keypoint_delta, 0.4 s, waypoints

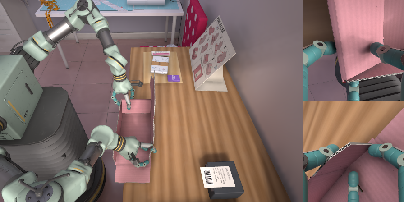R -5 767 376, 70 70 9, -70 71 -4, 50, tips 0 -33 147, 29 17 147, -29 17 147. L -121 733 636, 11 98 -15, 41 -18 -89, 56, tips 0 36 147, 32 -17 147, -31 -18 146. Base. Camera 1586, 1 75 66, 100 -1 0

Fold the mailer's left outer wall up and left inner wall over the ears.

R500512499509492497489511493t500503500i503500500m490520502 L514503474473520548475488541t500501500i500500500m502501500
